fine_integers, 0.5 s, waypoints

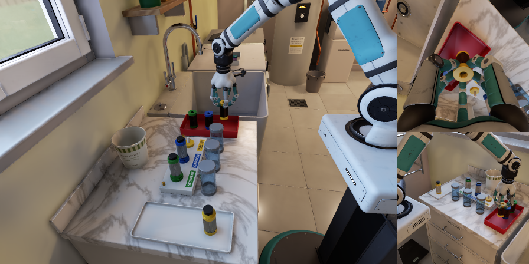R 489 -348 148, 0 1 -100, 43 90 1, 32, tips 0 -25 145, 24 -7 146, 15 20 146, -14 19 145, -22 -7 146. Base. Camera 479 557 650, 12 -80 -59, -99 -9 -8
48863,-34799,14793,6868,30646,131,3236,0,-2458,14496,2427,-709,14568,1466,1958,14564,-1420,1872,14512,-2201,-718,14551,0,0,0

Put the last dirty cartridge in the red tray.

48435,-35249,8599,6842,30690,55,1818,0,393,12627,-1665,469,11293,-1036,-1244,11422,1153,-1317,11330,1717,561,11319,-43,-36,-1
